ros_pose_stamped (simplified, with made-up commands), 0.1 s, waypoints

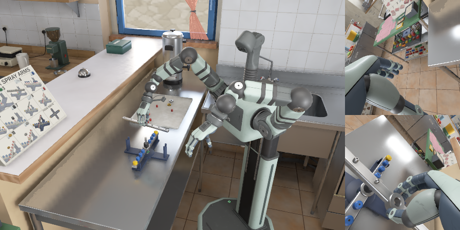R 516 -284 178, 0 0 -100, 80 59 0, 23, tips 13 20 104, 21 56 106, 5 56 105, -9 35 47. L 494 267 354, 0 0 -100, -100 0 0, 81, tips 13 10 103, 18 -89 104, 3 -89 105, -11 -90 102. Base. Camera 975 1039 1005, -38 -79 -49, -90 43 0
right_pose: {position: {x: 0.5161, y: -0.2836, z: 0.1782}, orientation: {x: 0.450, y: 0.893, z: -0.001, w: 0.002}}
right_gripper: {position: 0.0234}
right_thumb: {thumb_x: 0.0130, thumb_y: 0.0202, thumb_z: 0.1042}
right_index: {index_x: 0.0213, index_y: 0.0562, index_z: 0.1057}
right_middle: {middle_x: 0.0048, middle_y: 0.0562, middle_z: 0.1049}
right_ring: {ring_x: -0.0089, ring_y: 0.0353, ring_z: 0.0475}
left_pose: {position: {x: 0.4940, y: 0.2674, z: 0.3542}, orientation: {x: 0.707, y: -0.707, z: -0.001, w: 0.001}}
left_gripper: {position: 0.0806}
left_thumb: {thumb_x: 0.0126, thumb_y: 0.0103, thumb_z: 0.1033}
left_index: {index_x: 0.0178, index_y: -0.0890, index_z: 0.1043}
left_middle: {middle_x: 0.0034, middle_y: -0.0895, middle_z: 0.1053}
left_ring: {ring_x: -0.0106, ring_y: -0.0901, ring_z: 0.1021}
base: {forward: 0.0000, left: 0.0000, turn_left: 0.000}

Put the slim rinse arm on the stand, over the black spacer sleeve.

right_pose: {position: {x: 0.5397, y: -0.2340, z: 0.1682}, orientation: {x: 0.403, y: 0.915, z: 0.001, w: 0.001}}
right_gripper: {position: 0.0096}
right_thumb: {thumb_x: 0.0155, thumb_y: 0.0414, thumb_z: 0.0973}
right_index: {index_x: 0.0188, index_y: 0.0441, index_z: 0.1022}
right_middle: {middle_x: 0.0048, middle_y: 0.0477, middle_z: 0.1016}
right_ring: {ring_x: -0.0088, ring_y: 0.0347, ring_z: 0.0483}
left_pose: {position: {x: 0.4939, y: 0.2675, z: 0.3543}, orientation: {x: 0.707, y: -0.707, z: 0.000, w: 0.001}}
base: {forward: -0.0001, left: 0.0004, turn_left: 0.000}
